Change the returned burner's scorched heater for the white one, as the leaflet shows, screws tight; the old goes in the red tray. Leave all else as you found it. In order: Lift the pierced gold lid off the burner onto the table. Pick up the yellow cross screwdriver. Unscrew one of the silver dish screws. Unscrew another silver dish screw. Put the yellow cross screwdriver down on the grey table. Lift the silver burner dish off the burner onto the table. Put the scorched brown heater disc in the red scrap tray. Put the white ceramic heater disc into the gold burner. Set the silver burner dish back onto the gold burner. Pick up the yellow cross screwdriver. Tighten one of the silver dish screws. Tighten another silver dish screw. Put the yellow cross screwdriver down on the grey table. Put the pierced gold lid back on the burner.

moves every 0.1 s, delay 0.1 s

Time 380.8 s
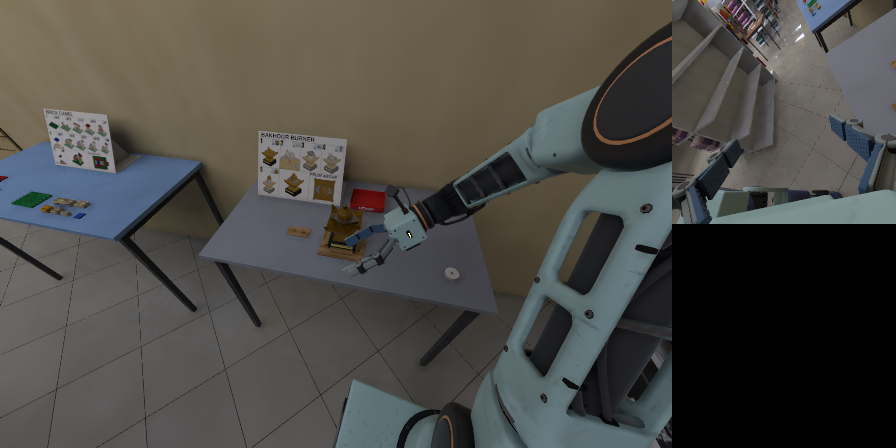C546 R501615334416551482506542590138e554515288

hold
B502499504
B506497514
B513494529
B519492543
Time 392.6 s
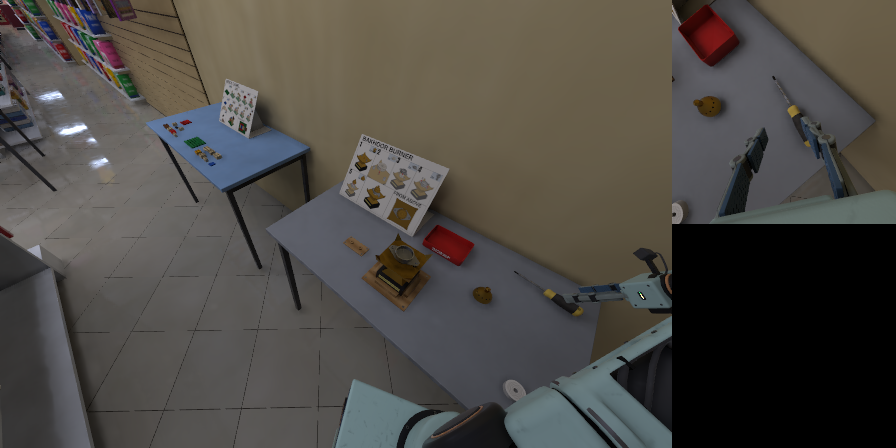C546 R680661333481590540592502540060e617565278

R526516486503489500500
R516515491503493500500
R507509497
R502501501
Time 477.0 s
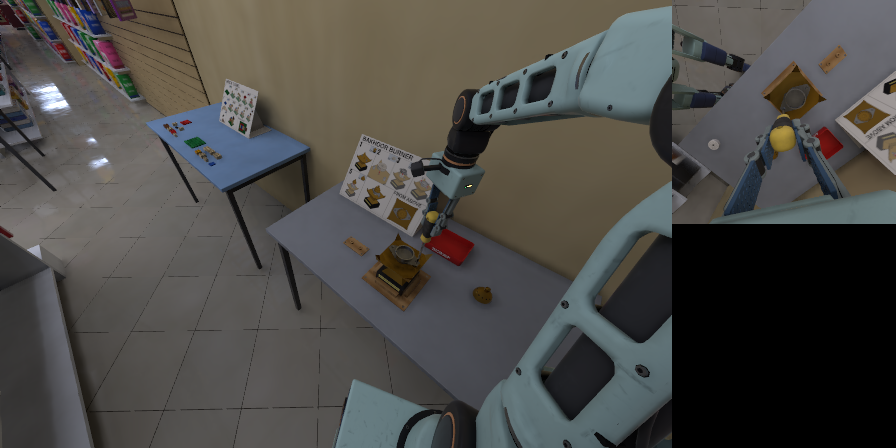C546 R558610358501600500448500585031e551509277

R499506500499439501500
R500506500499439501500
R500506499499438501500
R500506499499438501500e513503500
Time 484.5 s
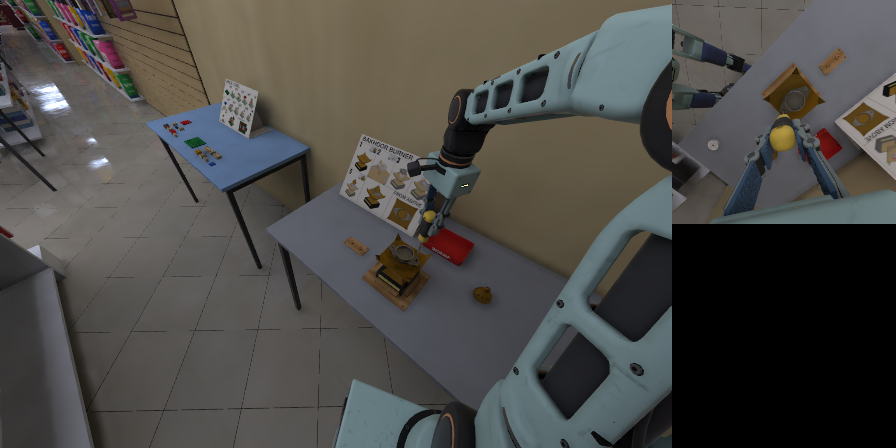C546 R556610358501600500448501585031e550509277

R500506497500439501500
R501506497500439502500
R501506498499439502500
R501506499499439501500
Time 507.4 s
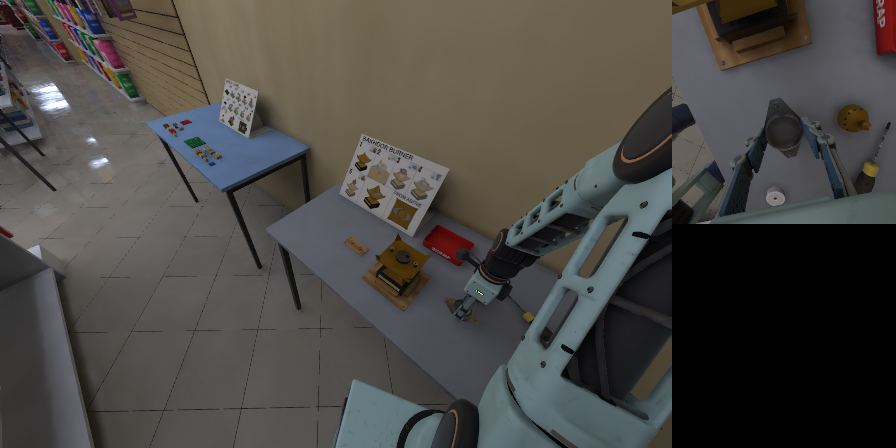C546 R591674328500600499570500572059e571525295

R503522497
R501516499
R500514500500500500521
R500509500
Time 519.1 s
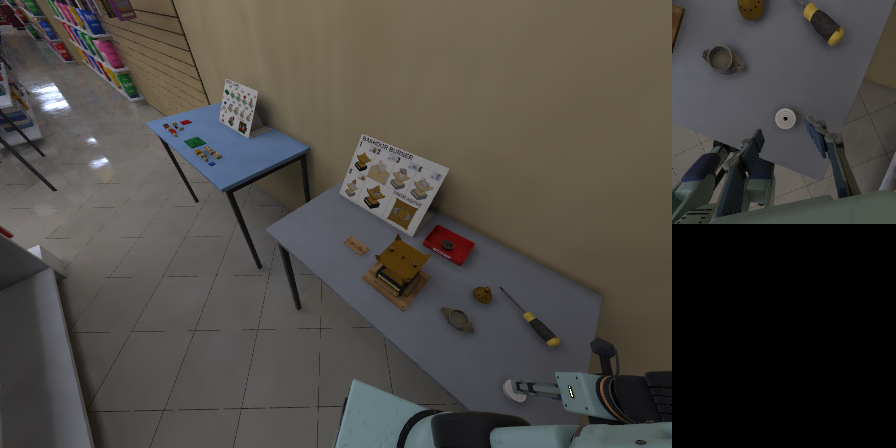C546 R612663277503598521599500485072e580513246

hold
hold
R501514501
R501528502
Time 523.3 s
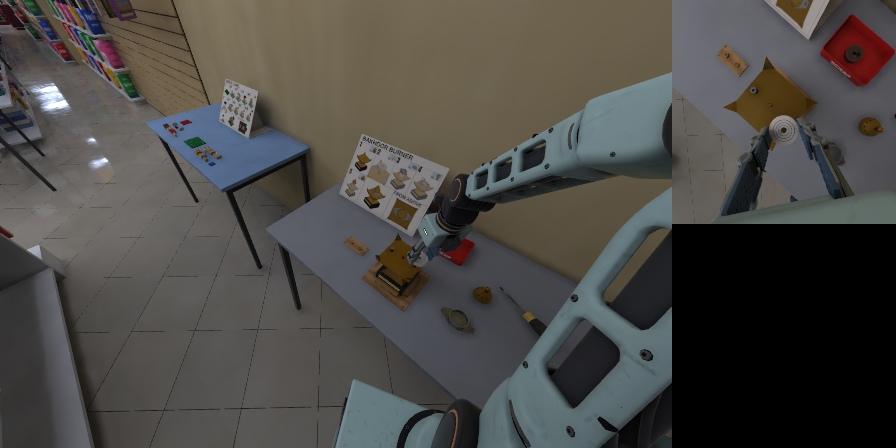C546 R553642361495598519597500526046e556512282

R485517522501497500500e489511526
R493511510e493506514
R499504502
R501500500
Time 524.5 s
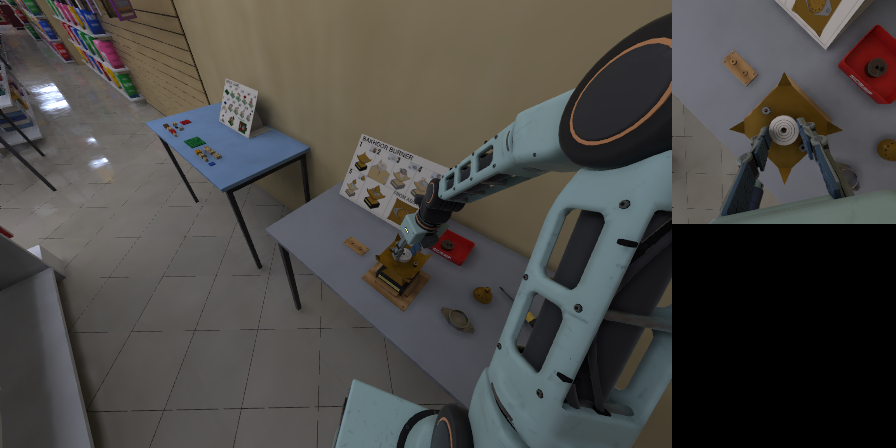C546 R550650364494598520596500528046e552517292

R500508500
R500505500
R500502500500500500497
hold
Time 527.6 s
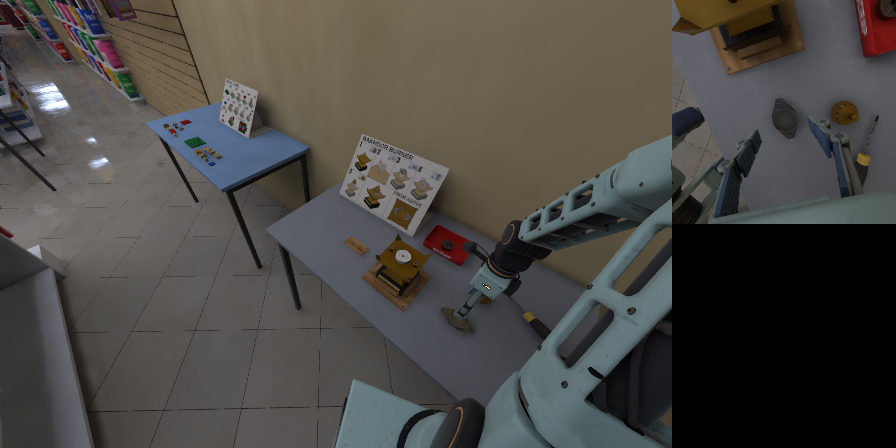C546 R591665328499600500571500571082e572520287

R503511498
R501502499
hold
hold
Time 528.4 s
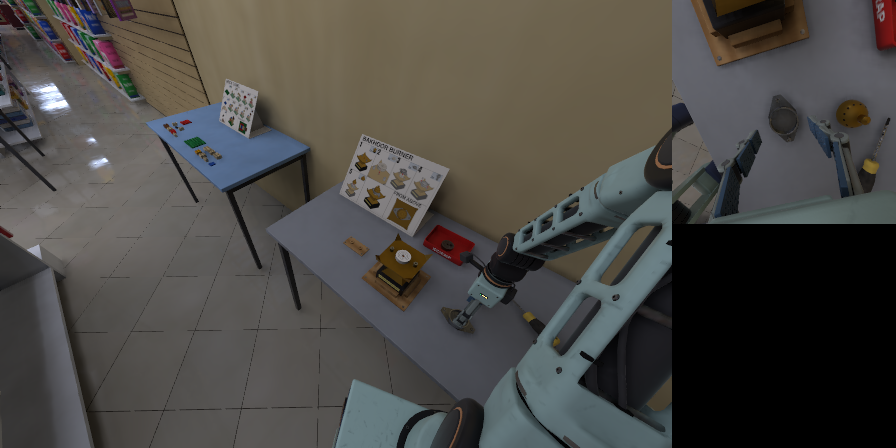C546 R592672327500600500570500571082e575524291

R499523500
R500523500
R500521500
R500512500
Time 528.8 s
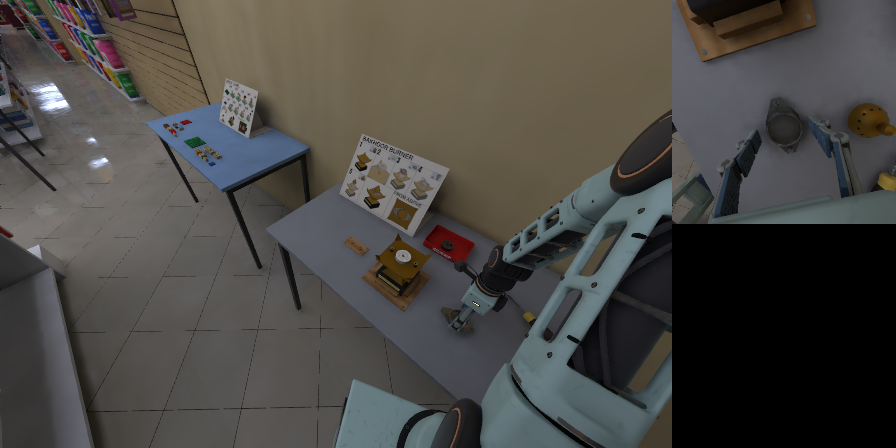C546 R592683327500600500570500571082e578531297

R500504500
hold
R500500500499500500473
hold
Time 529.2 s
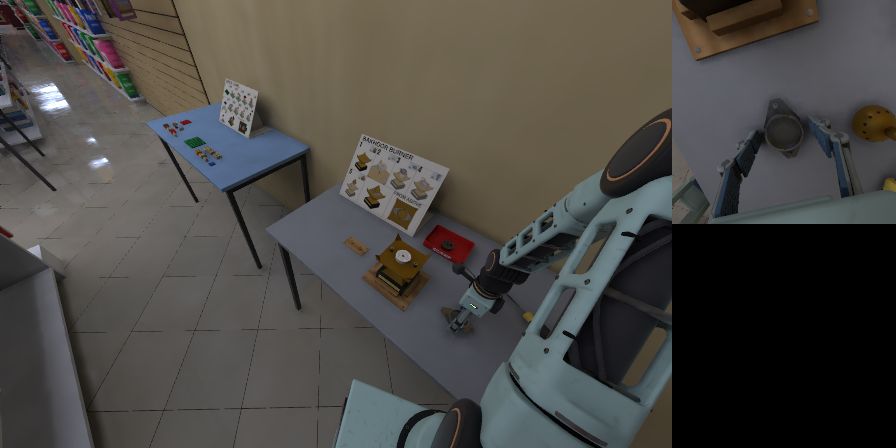C546 R592683327500600500570500571080e578532298

R500500500500500500500
hold
hold
hold
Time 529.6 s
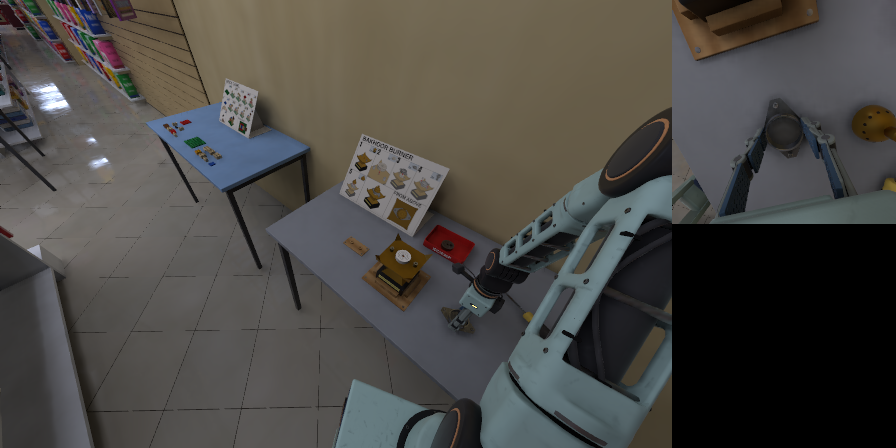C546 R592683327500600500570500571059e578532298

R500500500500500500494
hold
hold
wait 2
R499486500e498490490
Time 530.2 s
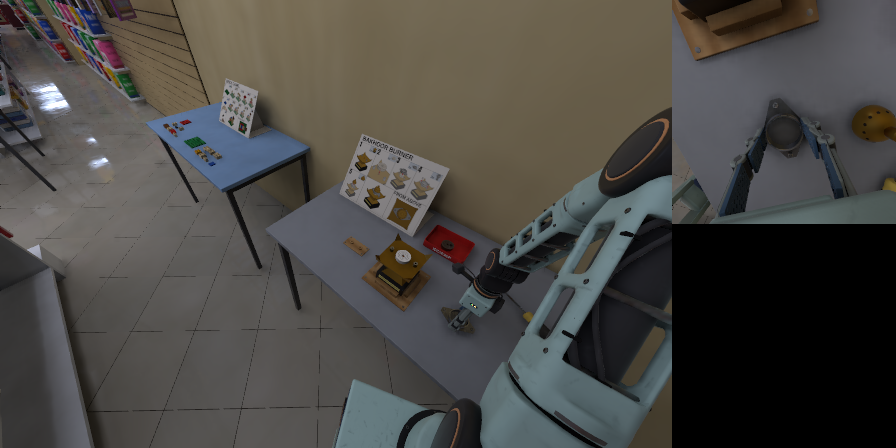C546 R592683327500600500570500571059e578532298

R498470502e492480481
R494455506e483471474
R490447510e476469471
R486444514e473471472
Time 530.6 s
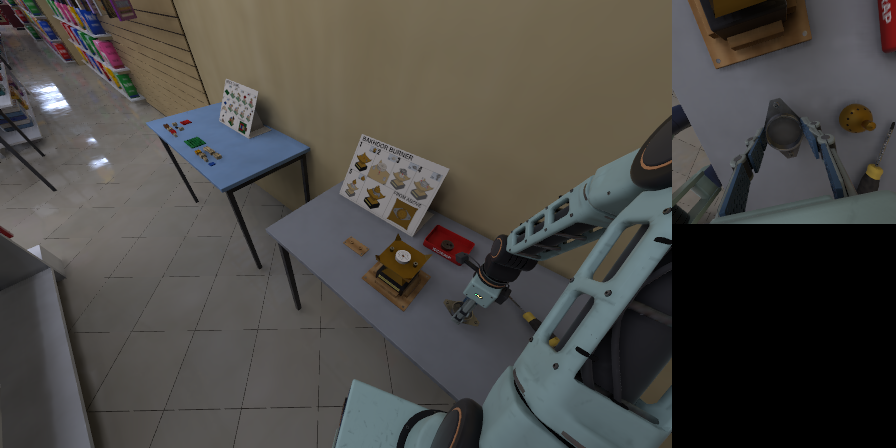C546 R589662330500600500570500571059e571520288

R481447518e473477477
R474456526e475485487
R466467533e479493499
R460481539e484500511
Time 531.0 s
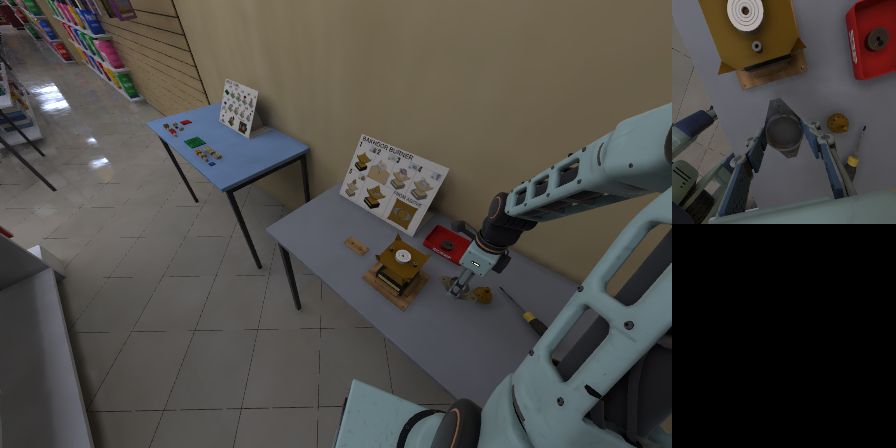C546 R578646340500600500570500571059e560513282

R456492541500499500500e487506520
R455500542e488510525
R457502541e488512526
R461503537e489512524
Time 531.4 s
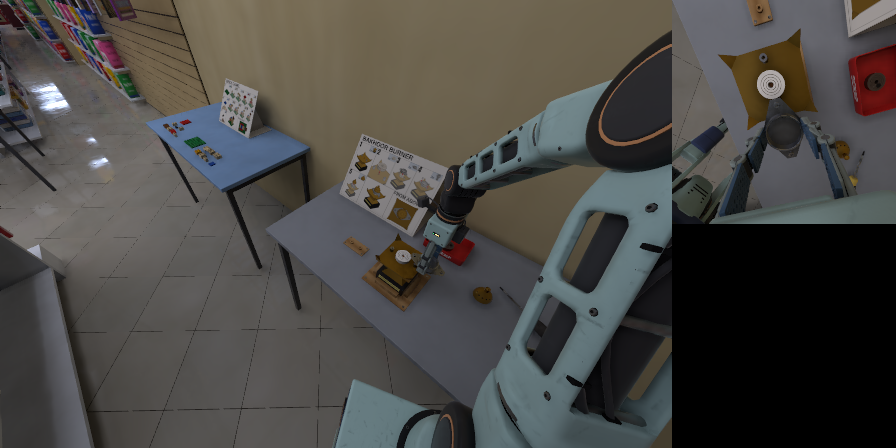C546 R559645357500600499569501572059e554517292

R467502530e490511520
R481501517
R494500506
hold
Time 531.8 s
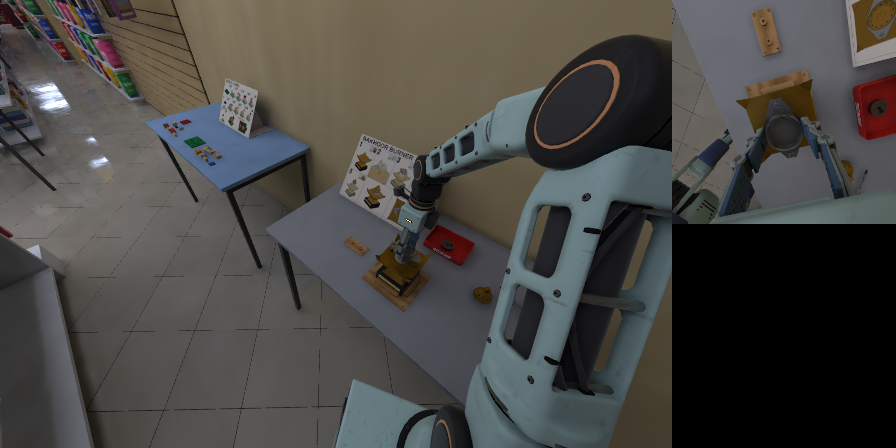C546 R550645366500600500569500572059e551520298

hold
hold
R500504499
R500508499500499500500
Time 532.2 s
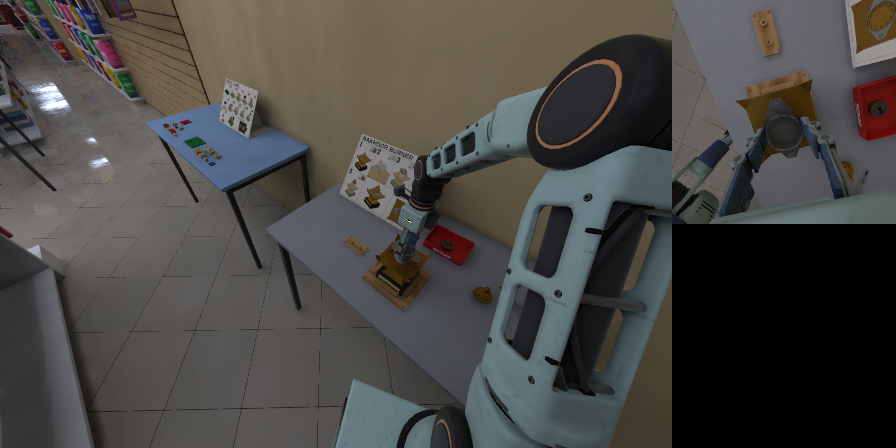C546 R550646365500600500569500572059e552520298

R500509499
R500507500
R500506500500501500500
R500505500
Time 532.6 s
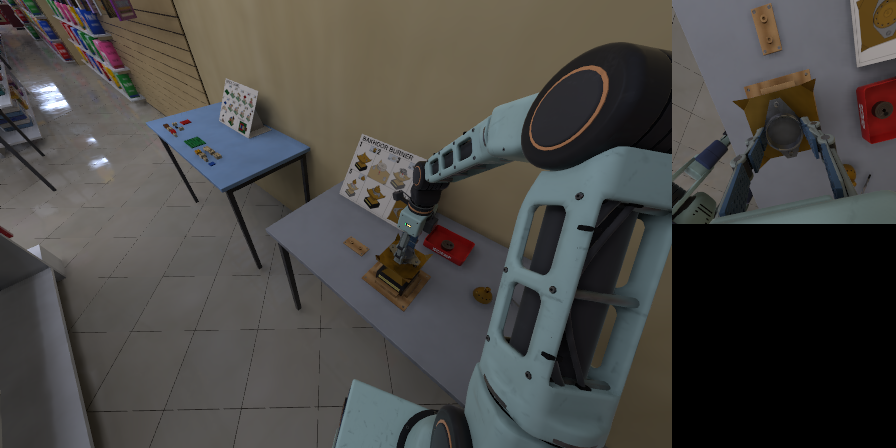C546 R550649365500600500569500572059e552522300

R500503500
hold
hold
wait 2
R500501500500500500521
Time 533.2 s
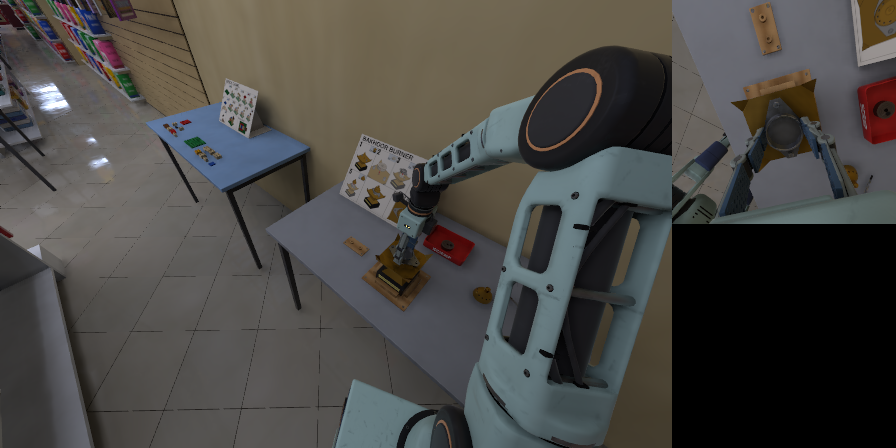C546 R550650365500600500569500572059e552522300

hold
hold
hold
hold
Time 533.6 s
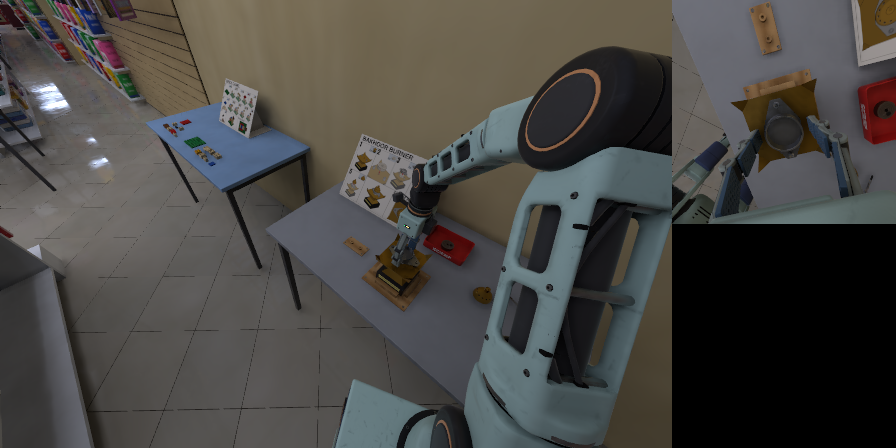C546 R550650365500600500569500572080e552522300

hold
R501492500
R503479499500501500500
R514474492502502500480
R531478483504504501500
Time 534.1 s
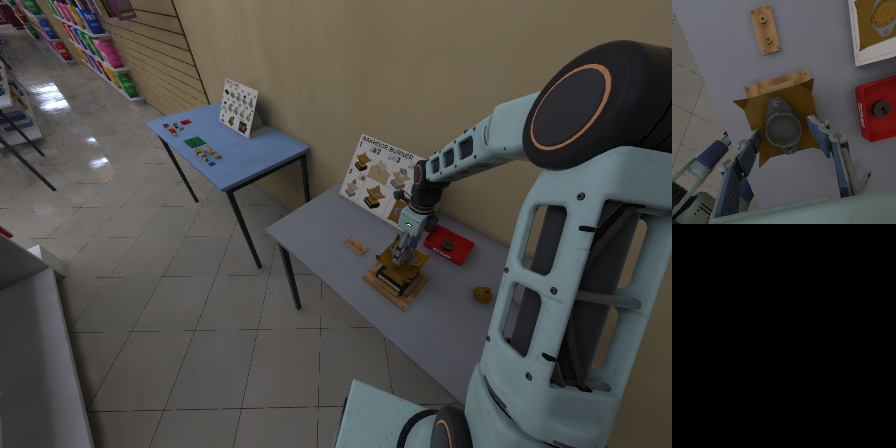C546 R552643364500600501570499571079e552518295

R545486475505505502500
R550494472506506503500
R551498471506506503500
R552499471505506503500e520494474
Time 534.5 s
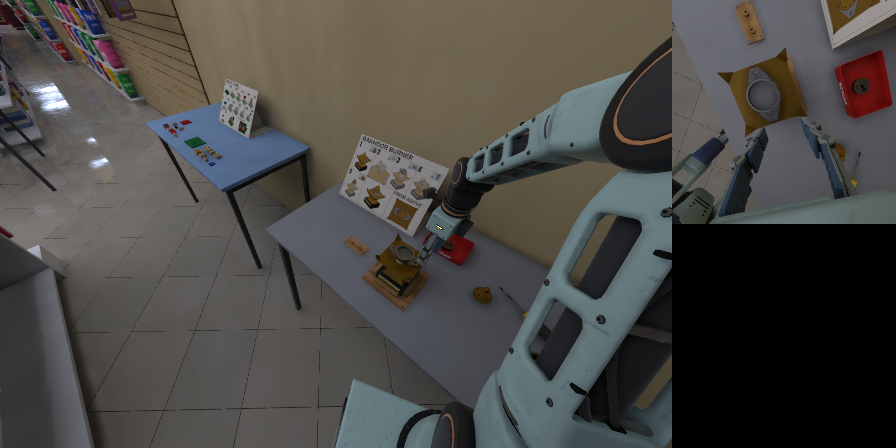C546 R570640354497600509576496565060e558513282

R552499472505507503500e521496475
R552498471505507503500
R552498471506506503500
R551499472506506503500
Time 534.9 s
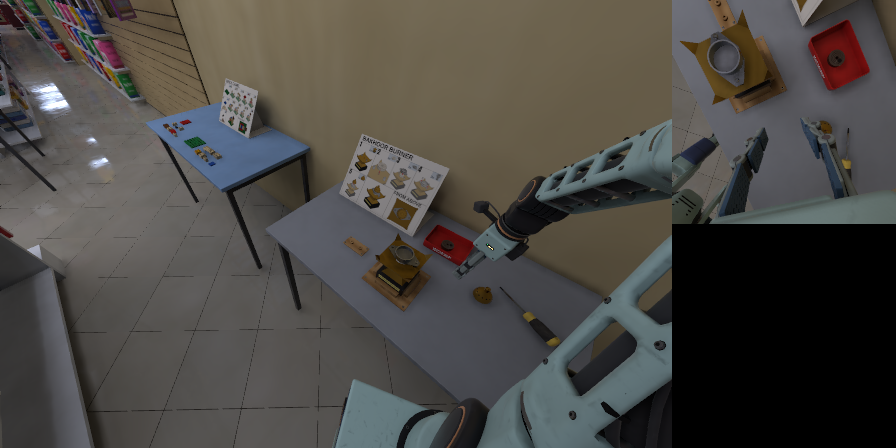C546 R596639340493598519582495557060e567511272

R552499471505506503500
R552498471505506503500
R551498472505506503500
R552499471505506504500e528510480
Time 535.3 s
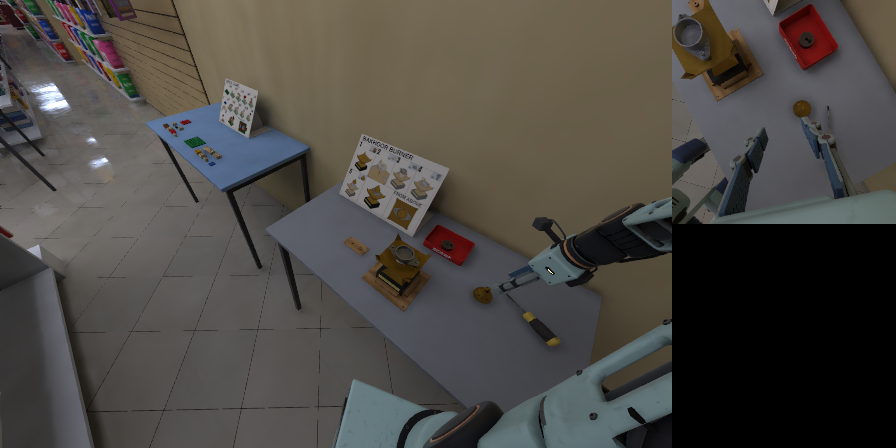C546 R618638328490596528587495548060e577513264

R552502472506506504500
R551505472506507504500
R549514473505506504500
R545525475505506504500
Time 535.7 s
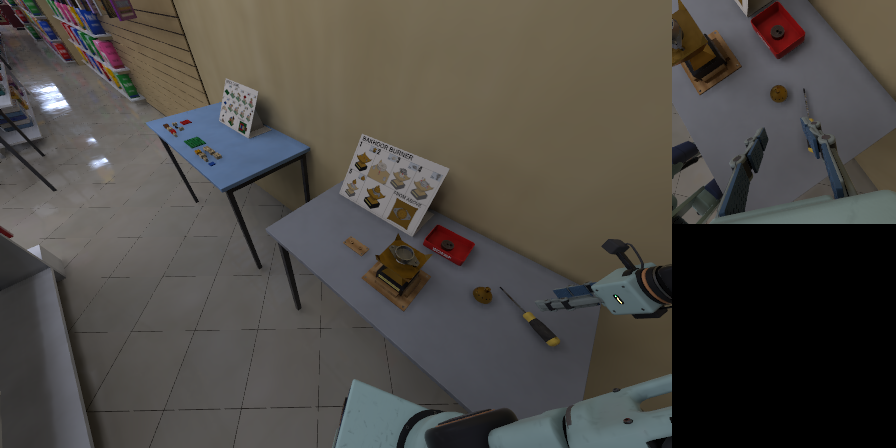C546 R641640316487592537592497540060e591521256

R538537479505505503500
R530546483504504502500
R521548488503504502500e534536488
R514543492502503501500
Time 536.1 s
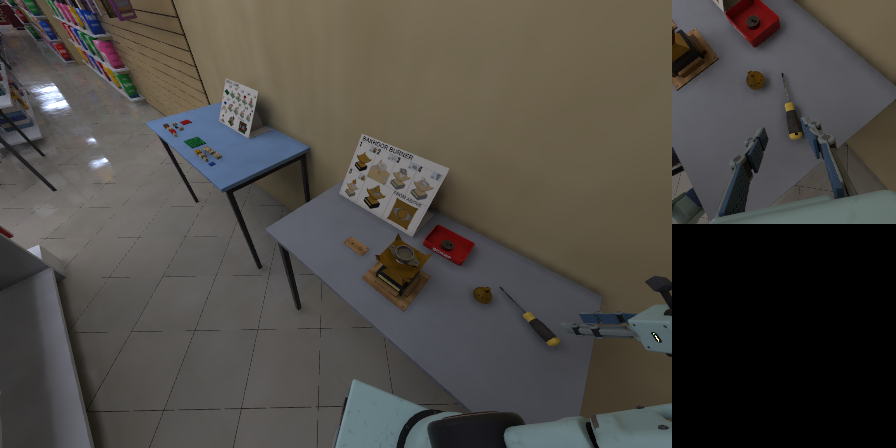C546 R653656309484589543594500535060e608536251

R508529495501502500500
R503512499
R500502500
hold
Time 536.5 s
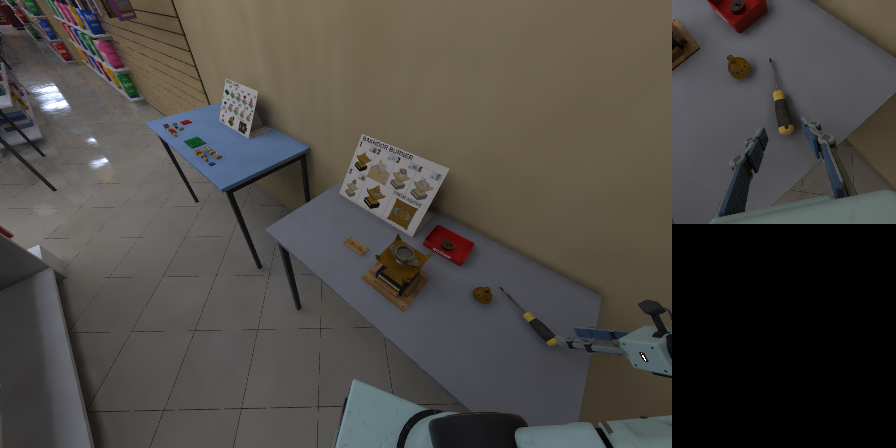C546 R657666307485588544595500533060e612542250

hold
hold
R498510505500500500488
R496520510
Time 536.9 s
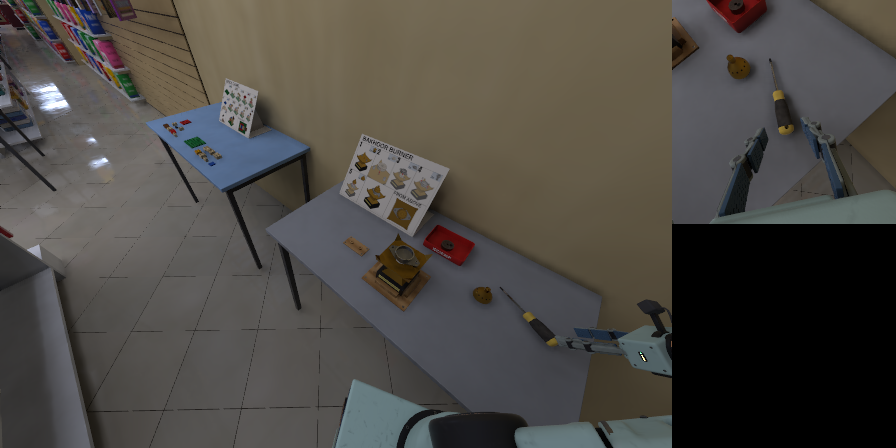C546 R656669309485588544595500533054e613543251

R496525512
R496524513
R496524512
R496522511
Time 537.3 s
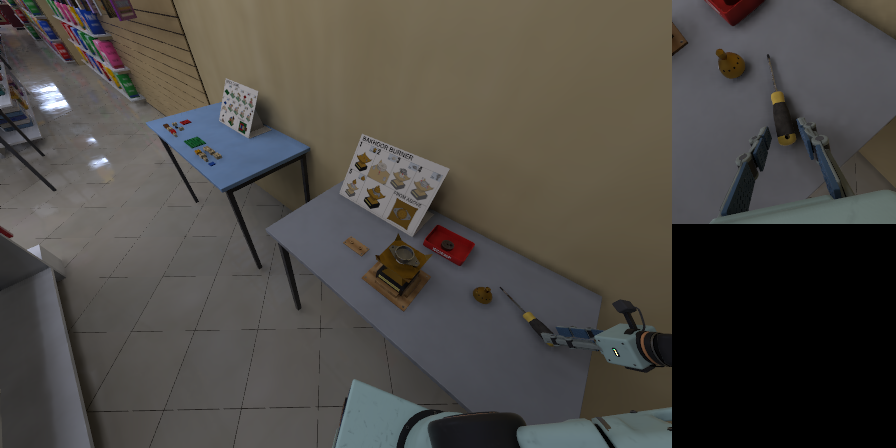C546 R654680314485588544595500533048e616550254

R497513506
R499504502
hold
R500500500500500500460
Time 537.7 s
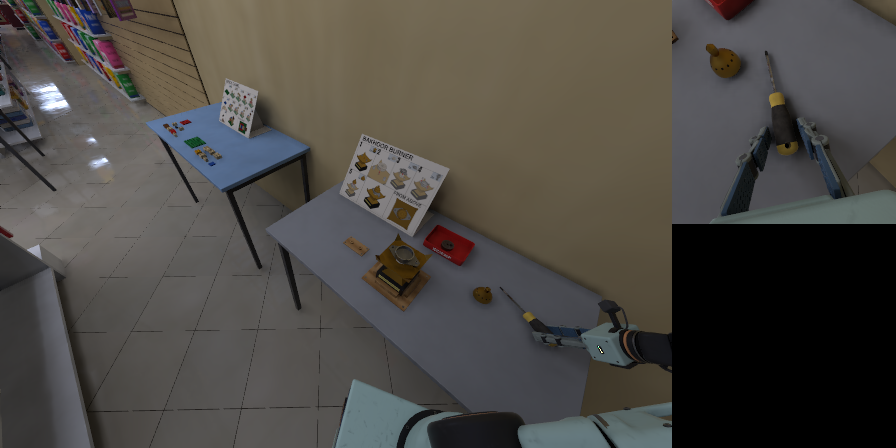C546 R654682315485588544595500533048e617552255

R500500500500500500460
R500500499500500500460
R500500500500500500460
hold
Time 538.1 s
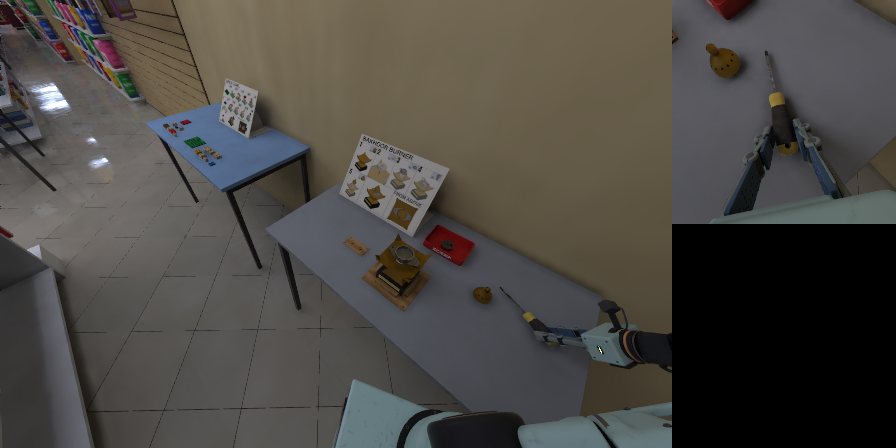C546 R654682315485588544595500533033e617552255

hold
hold
hold
R500488499498500499500
R500475499494500498500
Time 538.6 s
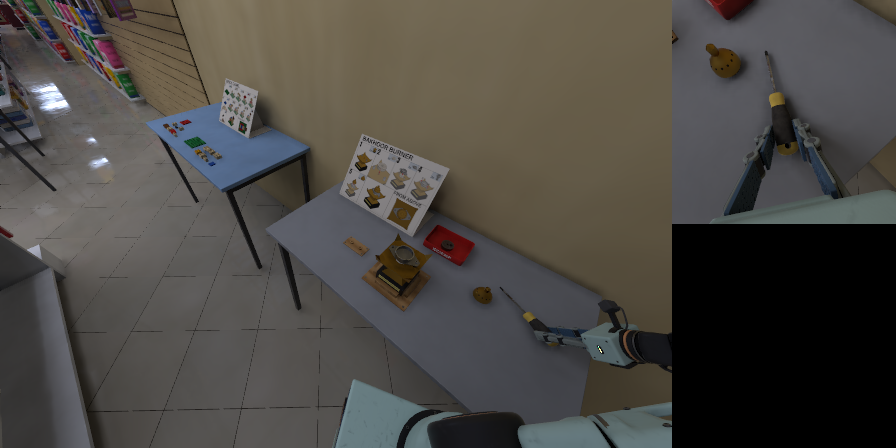C546 R653682315485589544595500533032e616550256

R501466496489500497500
R502464493484500495500
R504463491479500494500e464468540
R504463491476500493500
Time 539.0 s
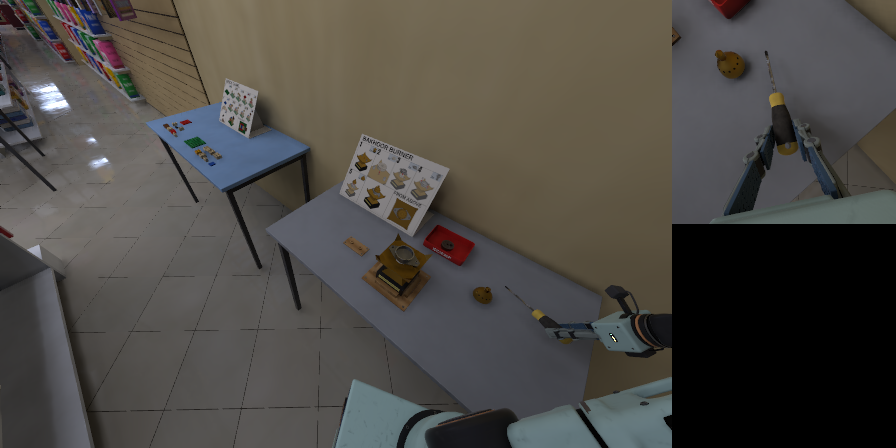C546 R654667313491596527595500532032e604536269

R504466492475500492500
R503469495474500491500
R502472498474500491500
R501473501474499491500
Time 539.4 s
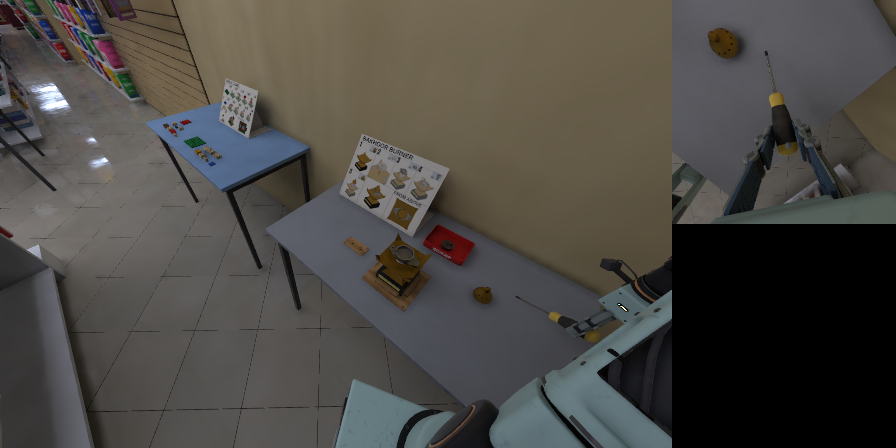C546 R655652310504599487595500532032e589531287

R500476503474499491500
R500480505474500491500
R499484507474500491500
R498487509474500491500
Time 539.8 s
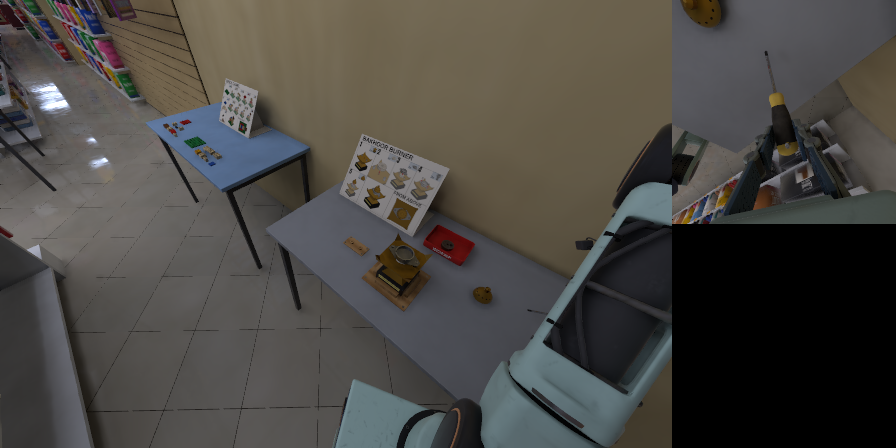C546 R655644311515589456595500532032e580539304

R497490510474500491500
R497495511475500492500
R497504510479500493500
R497513509484499494500
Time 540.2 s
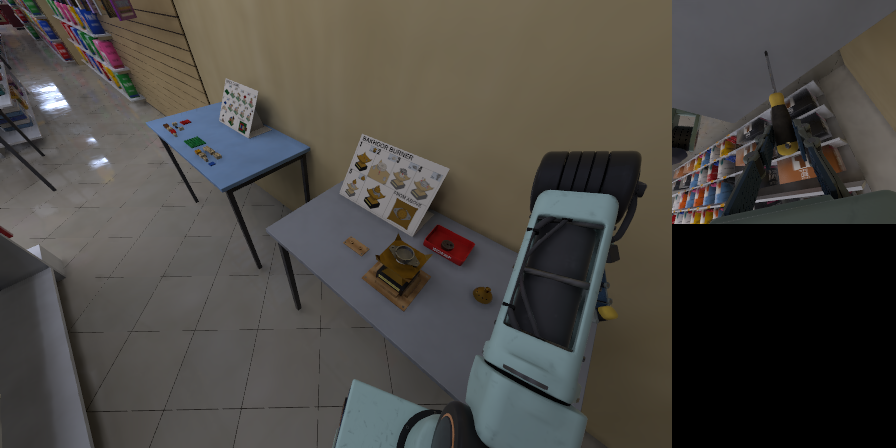C546 R653640316524565428595500532032e575557319

R498517507489499496500
R498516505494500498505
R500510502
R500508500502500501500
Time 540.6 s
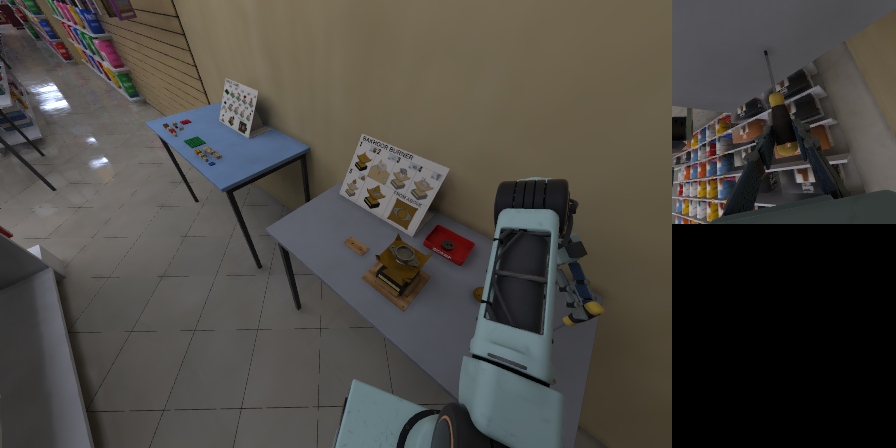C546 R653645318528552419595500532032e575568324

R500508500509500503500
R500508500516500506500e505466484
R500508500520500507500e507458478
R500508499521500507500
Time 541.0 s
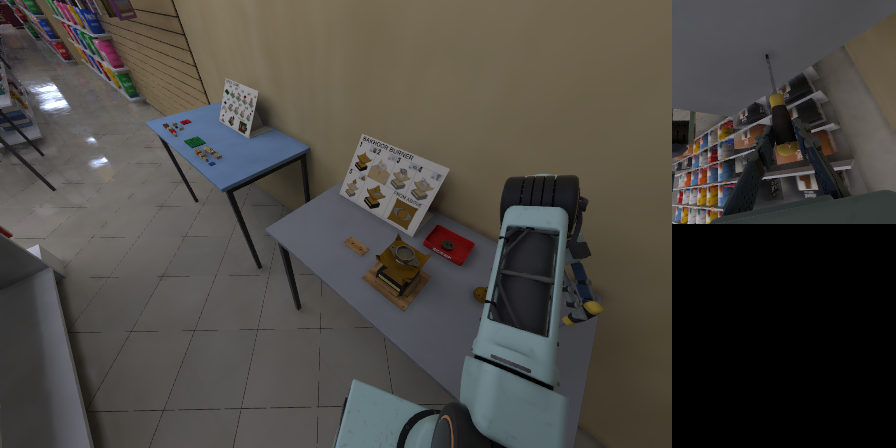C546 R653645318525563427595500532033e578557319

R499509500521499507500
R499509501520499507500
R499509500519500507500
R500510499519500507500
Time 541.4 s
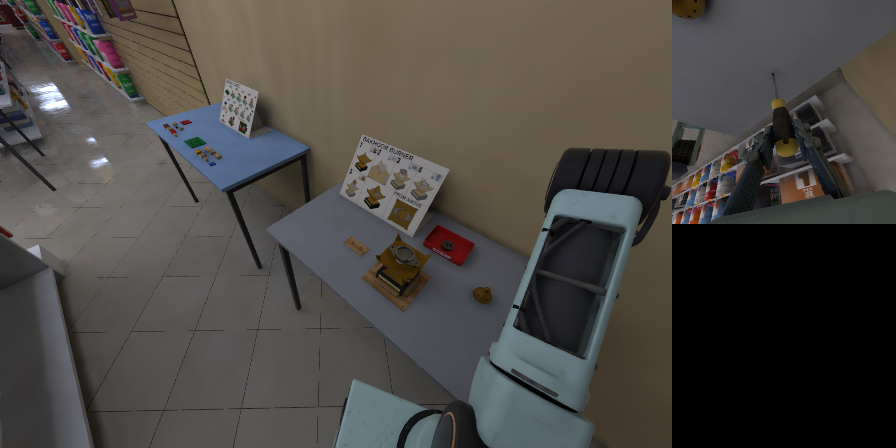C546 R653645318518583448595500532033e580542308

R500510499520500507500
R499510499520500507500
R499509499520500507500
R499509498520500507500
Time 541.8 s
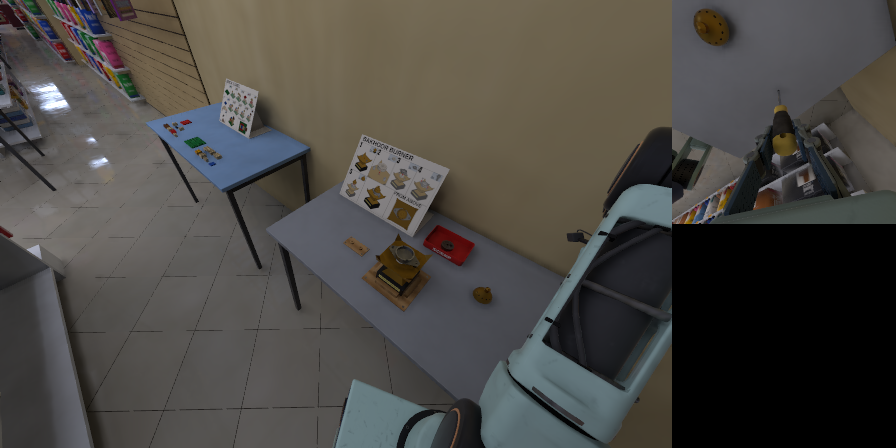C546 R653646317509596473595500532032e585533295

R500509498519500507500
R500509498518500506500
R500508499512500504500
hold
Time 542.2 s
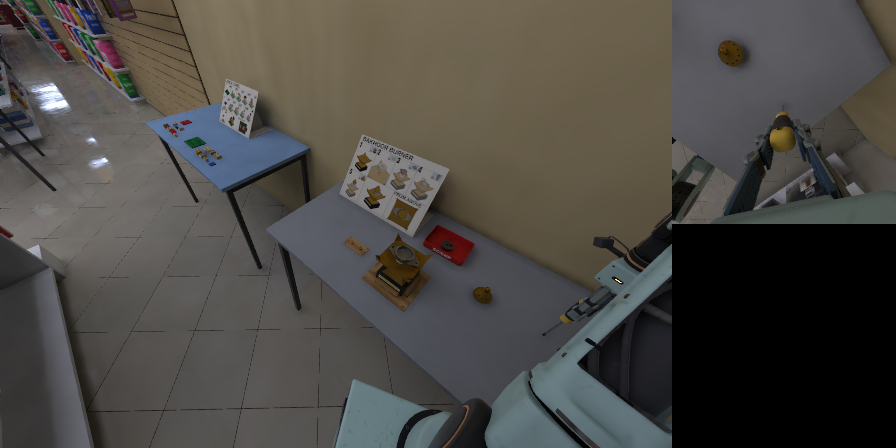C546 R654647317501600498595500532031e589528283

hold
R499506500
R499506499500500500490
hold
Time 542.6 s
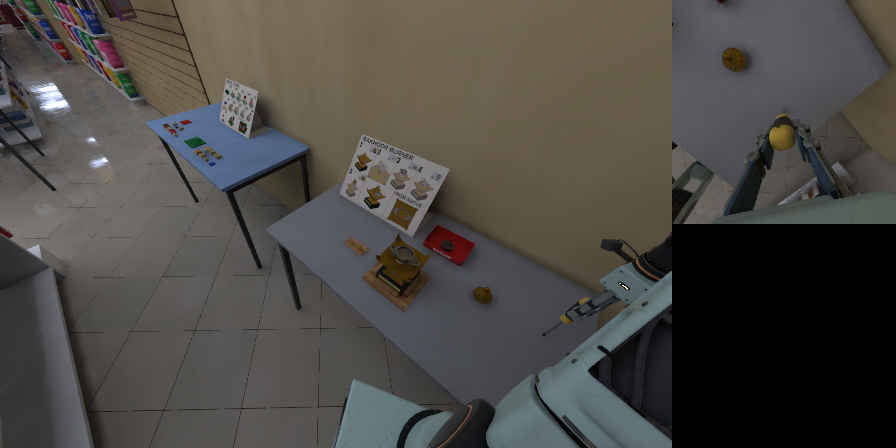C546 R654647317500600500595500532031e589528282

hold
hold
R499505499
R499497499
